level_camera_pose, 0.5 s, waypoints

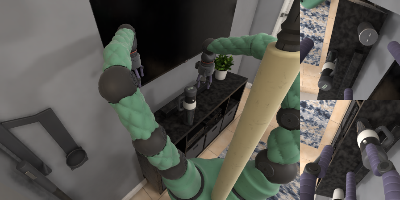R 262 574 781, 0 100 8, -98 2 -17, 52. L -124 448 688, 0 100 0, -100 0 8, 102. Camera 1116, -7 64 76, 99 11 0
R566644445500600508402502483052 L469612422500600500400500508102

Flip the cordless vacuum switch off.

R563669460496598522416509446000
